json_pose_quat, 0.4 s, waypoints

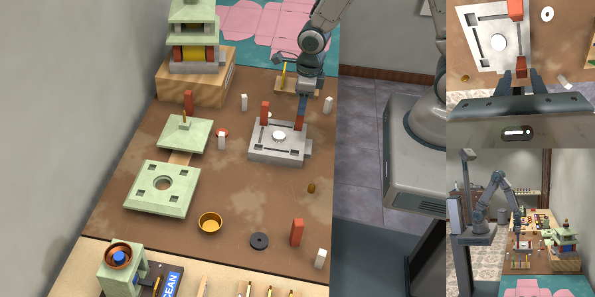R 400 -58 124, 0 0 -100, 5 -100 0, 36. Base. Camera 383 860 873, 18 -67 -72, -96 -26 0
{"arm": {"position": [0.400, -0.058, 0.124], "rotation": [0.000, -1.000, -0.025, 0.001], "gripper": 0.036}, "base": [0.000, 0.000, 0.000]}

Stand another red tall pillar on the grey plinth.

{"arm": {"position": [0.391, 0.014, 0.161], "rotation": [-0.004, -0.999, -0.037, 0.003], "gripper": 0.044}}
